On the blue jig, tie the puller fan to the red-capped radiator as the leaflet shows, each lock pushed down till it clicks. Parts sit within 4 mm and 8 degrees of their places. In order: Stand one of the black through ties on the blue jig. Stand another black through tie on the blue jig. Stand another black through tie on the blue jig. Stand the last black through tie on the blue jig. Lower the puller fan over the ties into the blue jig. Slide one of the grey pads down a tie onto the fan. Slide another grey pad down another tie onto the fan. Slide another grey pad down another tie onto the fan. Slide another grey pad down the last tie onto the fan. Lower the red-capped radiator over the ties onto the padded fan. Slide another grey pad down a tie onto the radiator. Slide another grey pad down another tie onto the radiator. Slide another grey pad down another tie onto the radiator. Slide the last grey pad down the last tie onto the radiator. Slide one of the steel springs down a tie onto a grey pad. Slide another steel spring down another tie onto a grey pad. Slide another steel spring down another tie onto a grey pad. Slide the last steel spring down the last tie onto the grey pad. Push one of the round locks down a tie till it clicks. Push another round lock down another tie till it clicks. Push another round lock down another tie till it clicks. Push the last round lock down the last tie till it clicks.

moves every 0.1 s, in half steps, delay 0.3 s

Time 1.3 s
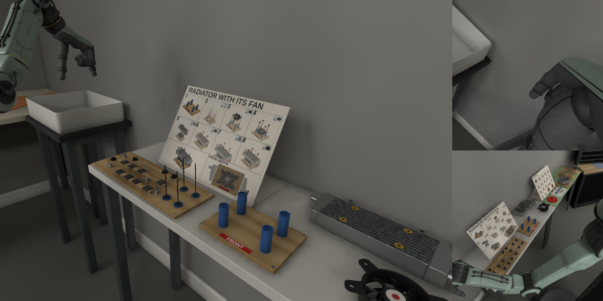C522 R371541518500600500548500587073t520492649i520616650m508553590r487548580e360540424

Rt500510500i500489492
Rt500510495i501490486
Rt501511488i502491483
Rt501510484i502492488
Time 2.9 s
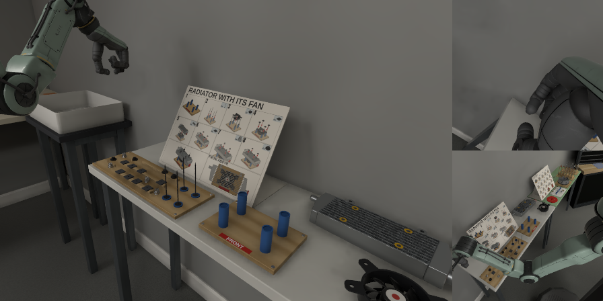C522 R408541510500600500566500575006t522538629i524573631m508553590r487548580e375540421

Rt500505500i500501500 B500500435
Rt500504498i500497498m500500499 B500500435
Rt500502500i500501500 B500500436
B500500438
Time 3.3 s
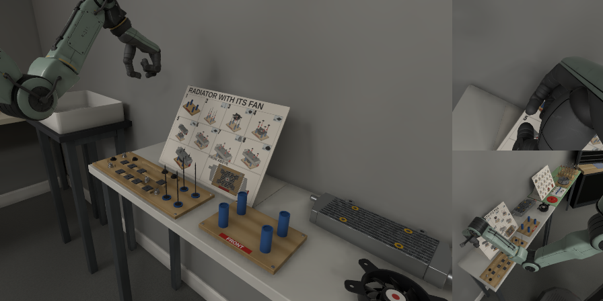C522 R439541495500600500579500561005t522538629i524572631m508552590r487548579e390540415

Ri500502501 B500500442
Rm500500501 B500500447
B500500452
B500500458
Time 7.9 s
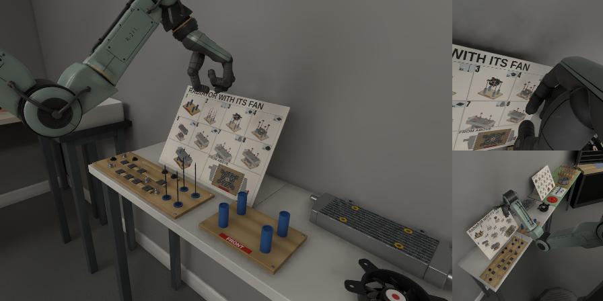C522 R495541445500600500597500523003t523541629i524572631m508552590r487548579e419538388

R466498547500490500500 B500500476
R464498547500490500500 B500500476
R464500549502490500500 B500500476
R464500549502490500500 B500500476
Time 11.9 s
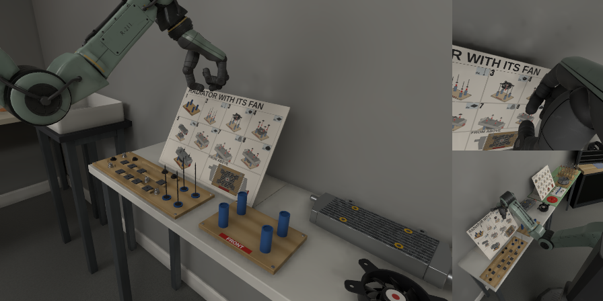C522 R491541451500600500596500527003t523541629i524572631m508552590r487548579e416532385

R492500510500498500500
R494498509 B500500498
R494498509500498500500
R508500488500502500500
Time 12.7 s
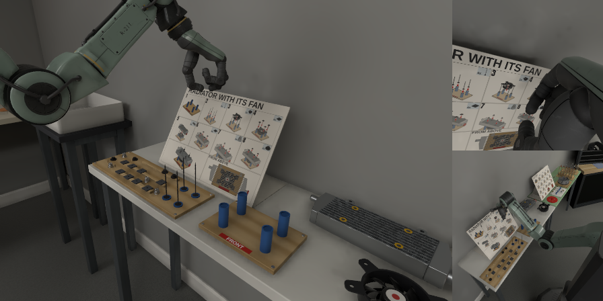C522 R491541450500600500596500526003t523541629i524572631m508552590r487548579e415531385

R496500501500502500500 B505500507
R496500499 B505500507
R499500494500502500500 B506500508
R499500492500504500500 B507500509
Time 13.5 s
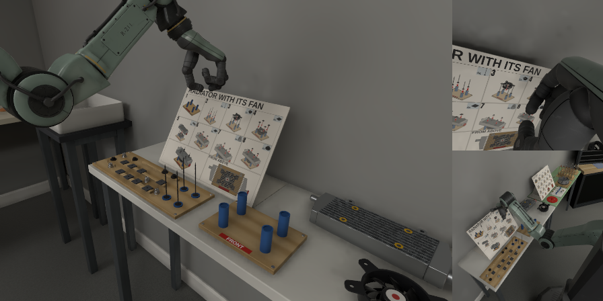C522 R490541451500600500596500527003t523541629i524572631m508552590r487548579e417532384

R502498487500506500500 B511500515
R500498488500504500500 B512500516
R500500488500504500500 B513500516
R501500486500506500500 B513500516
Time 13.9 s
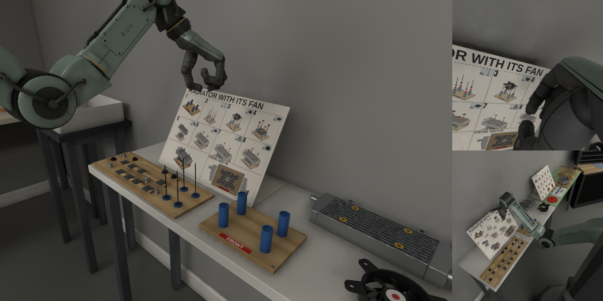C522 R490541452500600500596500527003t523541629i524572631m508552590r487548579e418533383

R503500483500508500500 B514500517
R503500483500508500500 B514500518
R501500484498506500500 B515500520
R501500484498506500500 B515500520
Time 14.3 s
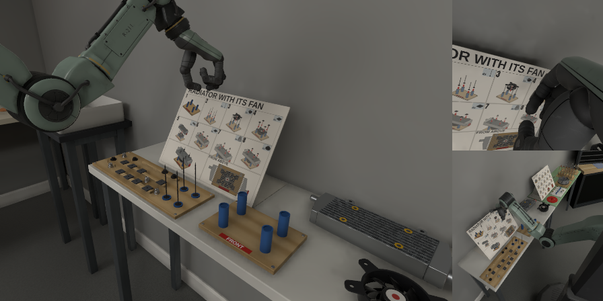C522 R489541452500600501596500528003t523541629i524572631m508552590r487548579e421534382

R503500483500508500500 B516500520
R505500481500508500500 B516500520
R505500481500508500500 B516500521
R505500481500508500500 B516500521
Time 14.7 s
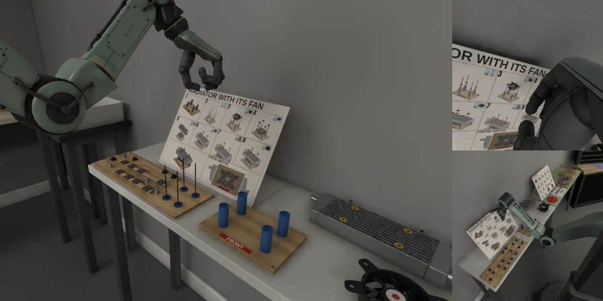C522 R488541453500600500596500529003t523541629i524572631m508552590r487548579e423535381

R503498481500508500500 B517500522
R502500479498508500500 B517500522
R504500479498508500500 B517500522
R506500477500508500500 B517500522
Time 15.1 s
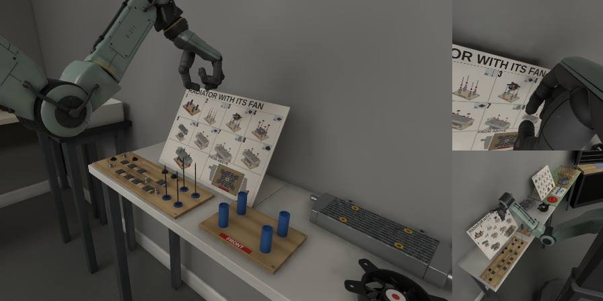C522 R488541453500600501596500529003t523541629i524572631m508552590r487548579e426536380

R506500477500508500500 B517500522
R506500479500508500500 B517500521
R506498479500508500500 B517500521
R506500479498510500500 B516500521
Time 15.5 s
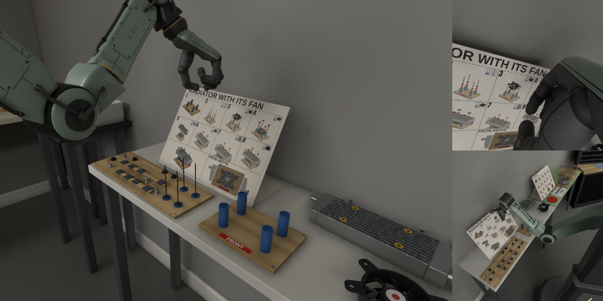C522 R487541453500600500596500529003t523541629i524572631m508552590r487548579e430537379

R506502479498510500500 B516500521
R507500481500508500500 B516500520
R506500479500508500500 B516500520
R506500479500508500500 B515500520
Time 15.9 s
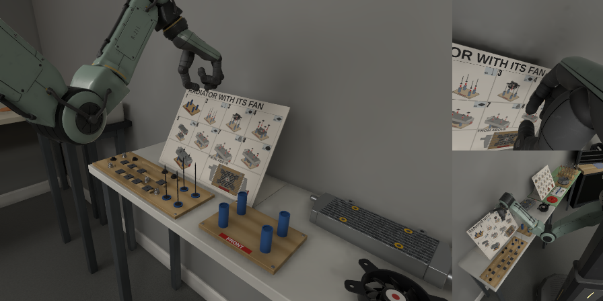C522 R487541452500600500596500529003t523541629i524572631m508552590r487548579e434538378

R507500481500506500500 B515500519
R507498481500506500500 B514500518
R507498481498508500500 B514500517
R507500481498508500500 B513500517
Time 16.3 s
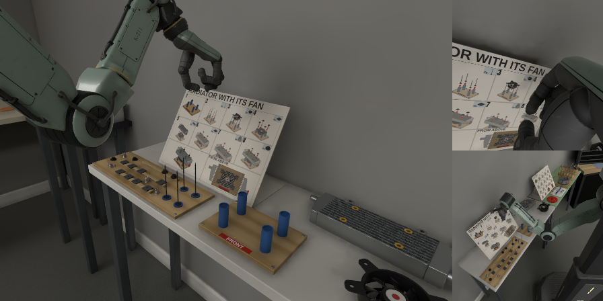C522 R488541452500600501596500529003t523541629i524572631m508552590r487548579e437540378

R509500482500508500500 B512500516
R507500482500506500500 B512500515
R505500483500506500500 B512500514
R507500484500506500500 B510500513
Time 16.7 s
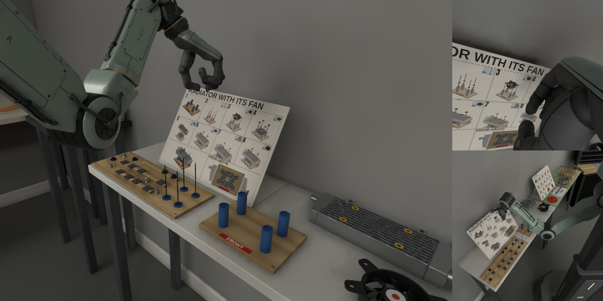C522 R488541451500600500596500529003t523541629i524572631m508552590r487548579e440541377

R507500484498506500500 B509500512
R506500487498506500500 B509500510
R506500489500506500500 B508500509
R508500488 B507500509
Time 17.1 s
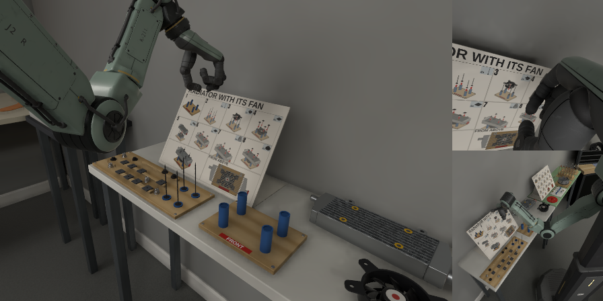C522 R489541451500600500596500528003t523541629i524572631m508552590r487548579e443542377

R506498489500504500500 B506500508
R504498489 B506500506
R504500491500502500500 B505500505
R507502493500502500500 B503500504
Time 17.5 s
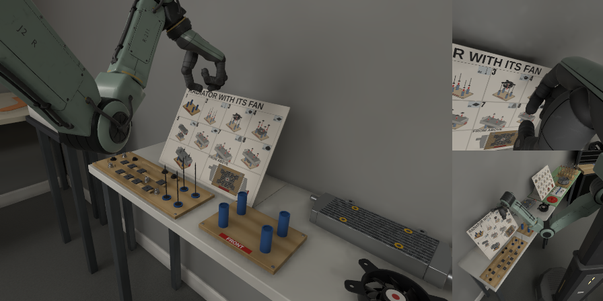C522 R490541450500600500596500527003t523541629i524572631m508552590r487548579e446542377

R505500495500502500500 B502500503
R503498495500502498500
R505500495500502498500 B501500501
R505500495500502500500
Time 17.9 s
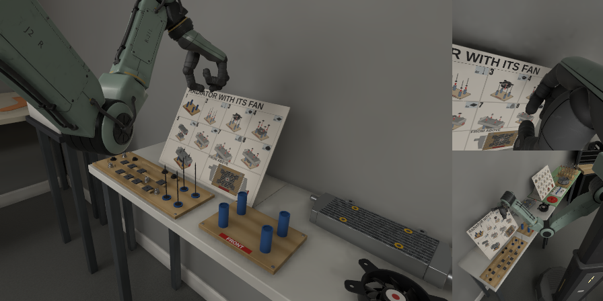C522 R491541450500600500596500527003t523541629i524572631m508552590r487548579e447543377

hold
R502500498
R502500500
hold
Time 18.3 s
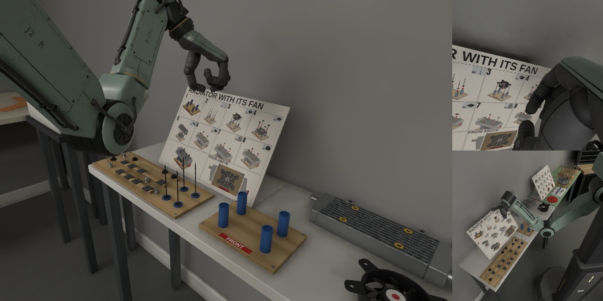C522 R492541449500600500597500526003t523541629i524572631m508552590r487548579e448543377

hold
R500500498
hold
R498500500
R500500498
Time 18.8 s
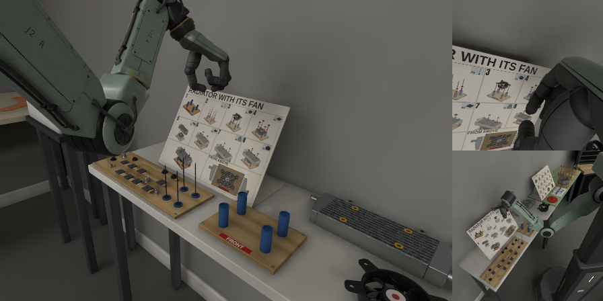C522 R492541449500600500597500526003t523541629i524572631m508552590r487548579e448543377

R496502489500498500500
R488506478500496500500
R479524461502488498500
R470542448503478495500
R467550443503472495500
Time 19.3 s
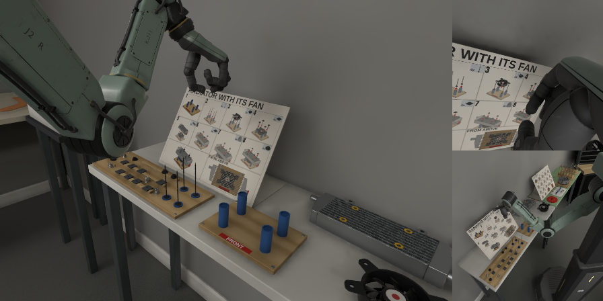C522 R492541447500600500596500527003t523541629i524572631m508552590r487548579e448544376

R470548444503470495500
R472548448503470495500
R473546450501470496500
R470546448501468496500
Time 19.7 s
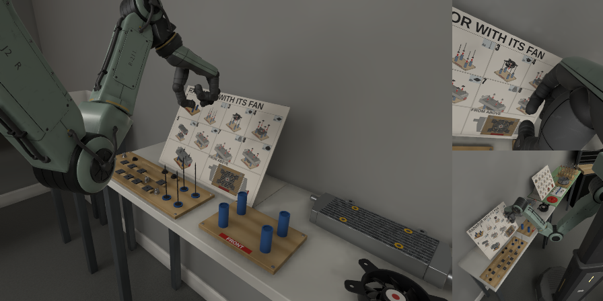C522 R485550436503600503590496543003t523541629i524572631m508552590r487548579e443553361

R470548448503470495500
R472548446503472495500
R472548446503476495500
R476540458504484497500
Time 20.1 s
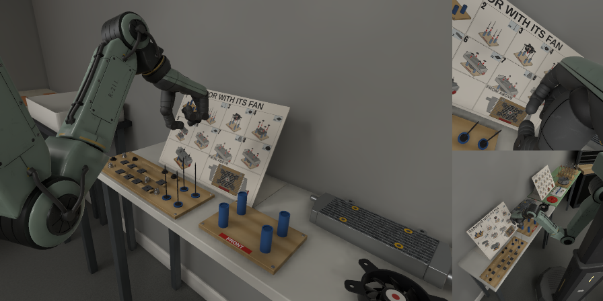C522 R479561425506600506577491563003t523541629i524572631m508552590r487548579e438561339

R483528471502490500500
R493514485
hold
hold
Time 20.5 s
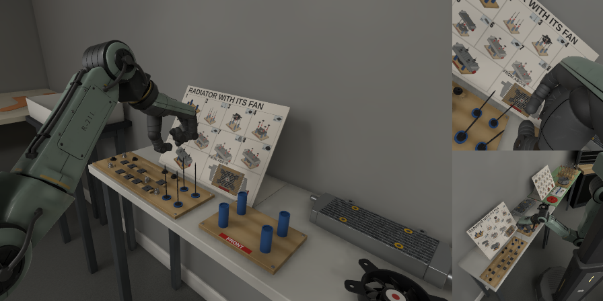C522 R474570415508599509566487574003t523541629i524572631m508552590r487548579e432564317

hold
hold
R501506504
R504518509
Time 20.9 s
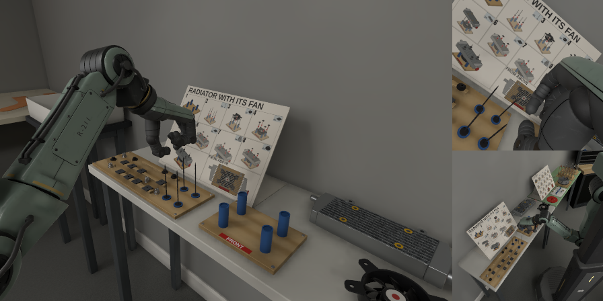C522 R473571414508599510565488575003t523541629i524572631m508552590r487548579e430564313

R509538515
R511552516
R508548513500500500500
R506534509
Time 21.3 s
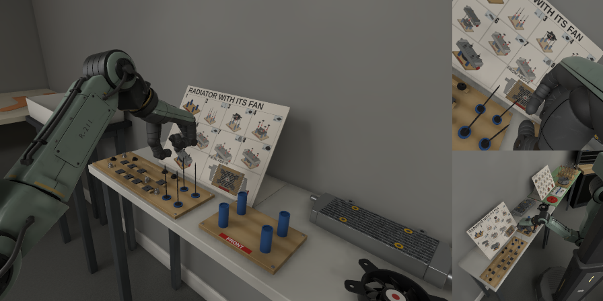C522 R474574415508599509565488575003t523541629i524572631m508552590r487548579e430564313

R503516504
hold
hold
R498512500
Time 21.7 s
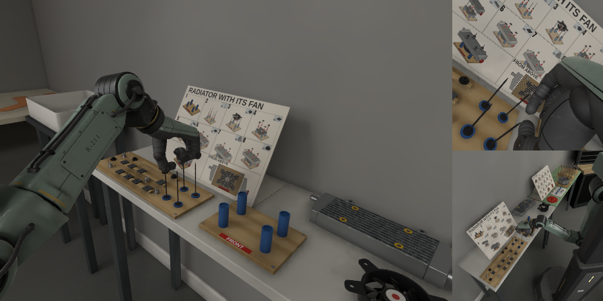C522 R476583418508599509565488575003t523541629i524572631m508552590r487548579e430564312

R498526500
R498530500
R498530500
R500524500
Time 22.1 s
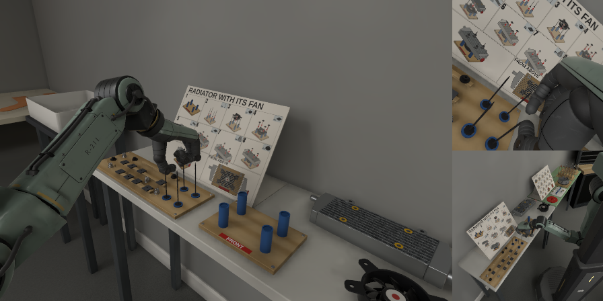C522 R475585418508599509565488575003t523541629i524572631m508552590r487548579e430564311

R500518500
R500508500
hold
hold
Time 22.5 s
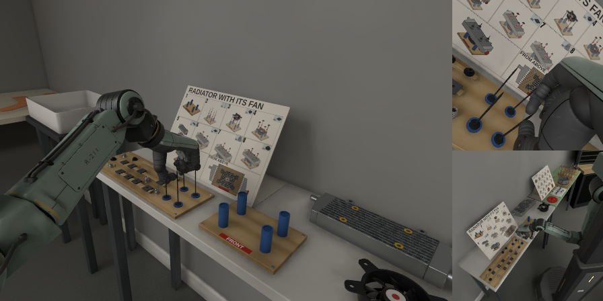C522 R475591418508599509565488575003t523541629i524572631m508552590r487548579e429564309

Rt500504500i500497500
Rt500505500i500495500
Ri500495500
Rt500504500i501495500
Rt500503500i501495500
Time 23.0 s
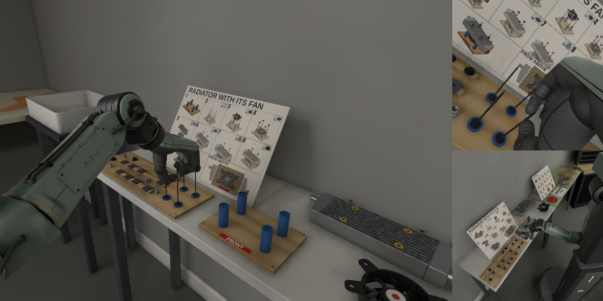C522 R475592418508599509565488575000t523542629i524571631m508552590r487548579e429564308

Rt500504500i501495500
Rt500500499i500499499m500500499
Rt500501498i500499498m500500497r500500498
Rm500499496r500500496
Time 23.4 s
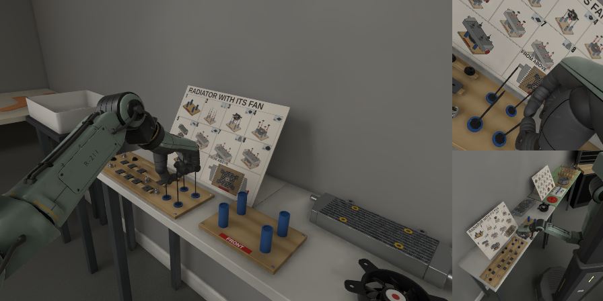C522 R475592418508599509565488575000t522546629i525566631m508552590r487548579e429564308

Rt500503499i500497499m500500496
Rm500500496r500500497
R504492497
R509480496m500500498r500501498
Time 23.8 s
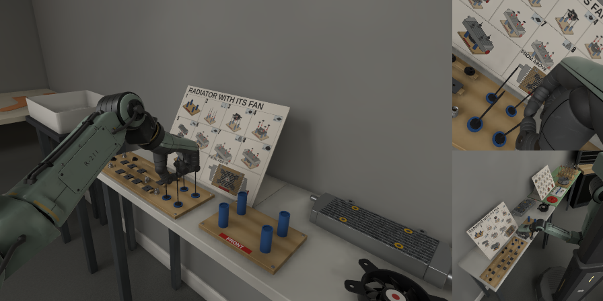C522 R475592418508599509565488575000t522546628i525565630m508552587r487548577e429564308

R527466489
R551452479
R570446471
R580446467
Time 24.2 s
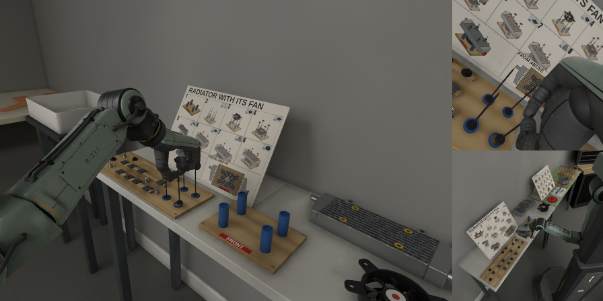C522 R477589417508599509565488575000t522546629i525565631m508552583r487549574e429564309

R587450466
R591460463
R595472461
R598484460
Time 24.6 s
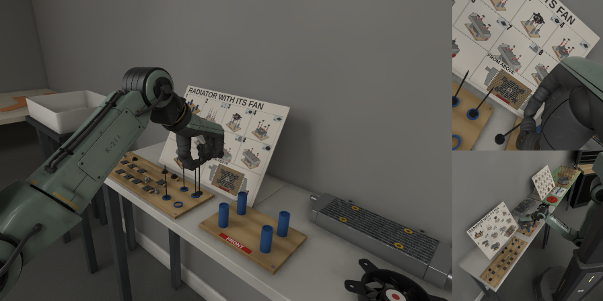C522 R493577410507599510565488575000t522547629i525565631m508552583r487549573e430564314

R598494460
R598502460
R597508460
R593512461
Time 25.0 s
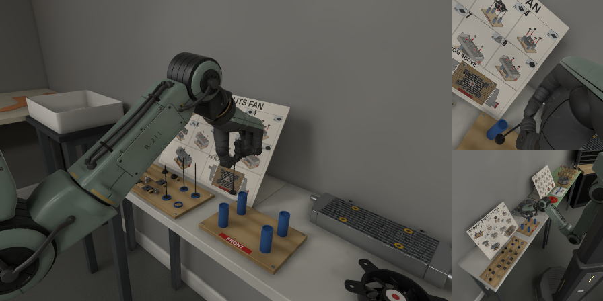C522 R514572402507599510565488575000t522547629i525565631m508552583r487549573e438564322

R580514467
R557512476
R532508486
R511502496
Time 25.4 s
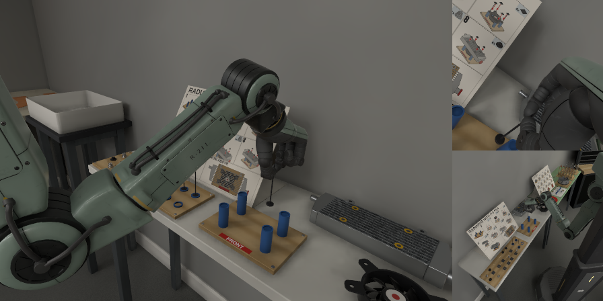C522 R536574393507599509565488575000t522547629i525565631m508552583r487549573e448562326

R502500500
hold
hold
R500502500
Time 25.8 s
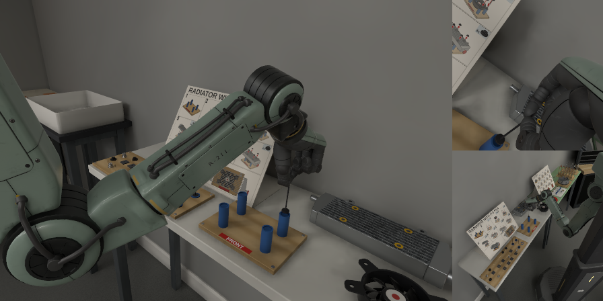C522 R542575391508599509565488575000t522547629i525565631m508552583r487549573e453561326

R500504498
R498510498
R498512500
R500508500
hold
